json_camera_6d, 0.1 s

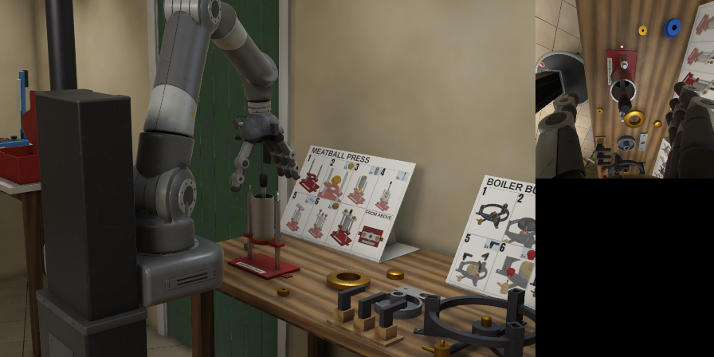R -12 -4 1923, 5 97 25, 76 -20 62, 152, tips 0 -92 176, 30 90 178, 0 90 178, -30 90 178. Base. Camera 654, 0 -98 -21
{"arm": {"position": [-0.012, -0.004, 1.923], "rotation": [-0.649, -0.155, 0.745, 0.759, -0.197, 0.620], "gripper": 0.152, "thumb": [0.000, -0.092, 0.176], "index": [0.030, 0.090, 0.178], "middle": [0.000, 0.090, 0.178], "ring": [-0.030, 0.090, 0.178]}, "base": [0.000, 0.000, 0.000]}

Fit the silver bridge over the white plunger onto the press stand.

{"arm": {"position": [0.002, -0.006, 1.913], "rotation": [-0.649, -0.155, 0.745, 0.759, -0.197, 0.620], "gripper": 0.140, "thumb": [0.000, -0.080, 0.176], "index": [0.030, 0.077, 0.178], "middle": [0.000, 0.078, 0.178], "ring": [-0.030, 0.078, 0.178]}, "base": [0.000, 0.000, 0.000]}
